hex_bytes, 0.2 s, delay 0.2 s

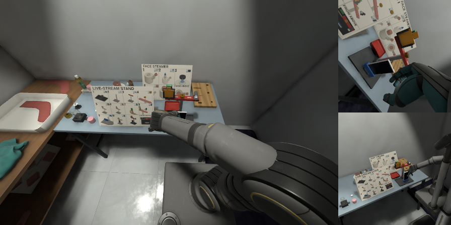R 47 497 322, 40 91 -3, 13 -2 99, 26, tips 12 20 105, 20 59 105, 5 58 105. Base. Head 2 52. Camera 1543, 0 78 62, 100 0 0

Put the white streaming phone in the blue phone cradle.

done
